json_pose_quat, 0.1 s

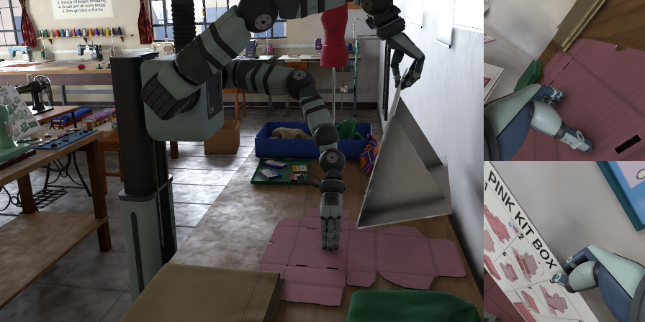R 628 -141 403, -17 -1 -99, 99 1 -17, 0, tips 13 32 104, 17 42 105, 4 41 105, -10 39 102. L 462 -169 13, 0 -3 -100, -8 100 -3, 81, tips 13 11 103, 18 -89 104, 4 -89 105, -11 -90 102. Base. Camera 536 -1314 577, -23 93 -29, 97 23 -4
{"right": {"position": [0.628, -0.141, 0.403], "rotation": [0.058, -0.699, -0.710, 0.062], "gripper": 0.000, "thumb": [0.013, 0.032, 0.104], "index": [0.017, 0.042, 0.105], "middle": [0.004, 0.041, 0.105], "ring": [-0.010, 0.039, 0.102]}, "left": {"position": [0.462, -0.169, 0.013], "rotation": [0.003, 0.039, -0.999, 0.014], "gripper": 0.081, "thumb": [0.013, 0.011, 0.103], "index": [0.018, -0.089, 0.104], "middle": [0.004, -0.089, 0.105], "ring": [-0.011, -0.090, 0.102]}, "base": [0.000, 0.000, 0.000]}

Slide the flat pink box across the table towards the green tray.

{"right": {"rotation": [0.058, -0.699, -0.710, 0.063], "thumb": [0.016, 0.062, 0.087], "index": [0.016, 0.023, 0.096], "middle": [0.004, 0.035, 0.101], "ring": [-0.010, 0.037, 0.101]}, "left": {"position": [0.461, -0.167, 0.009], "rotation": [0.005, 0.040, -0.999, 0.008], "thumb": [0.013, 0.010, 0.103], "middle": [0.003, -0.089, 0.105]}}
